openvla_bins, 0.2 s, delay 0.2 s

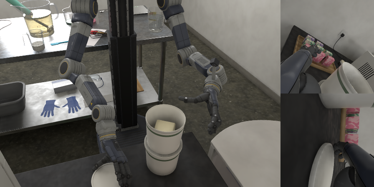R -109 305 823, -35 93 -5, 85 30 -44, 96, tips 16 -26 115, 21 121 115, 4 118 117, -13 115 117, -28 111 98. L 174 68 794, -88 43 -22, -44 -55 71, 96, tips 15 36 106, 21 -130 107, 4 -130 108, -13 -131 105, -30 -124 85. Camera 750, 0 -79 -61

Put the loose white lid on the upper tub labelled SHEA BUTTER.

128 127 127 128 128 128 255 128 128 128 128 128 128 128 128 128 128 128 128 128 128 128 128 128 128 128 128 128 255 128 128 128 128 128 128 128 128 128 128 128 128 128 128 128
